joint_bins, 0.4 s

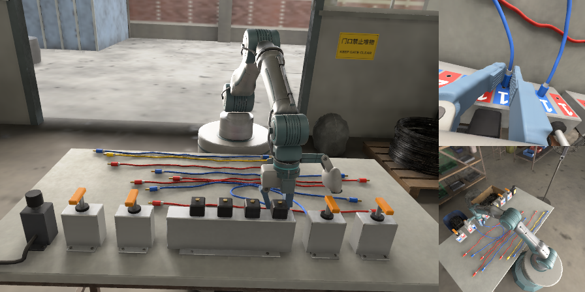R joints -6 46 73 3 61 5, 694 86 850, 0 5 -100, 0 100 5, 13. Torso joints 62. Base. Camera 1417 -108 1369, -91 2 -40, 1 100 4

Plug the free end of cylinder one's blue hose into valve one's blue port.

128 133 119 128 132 128 0 128 128 128 128
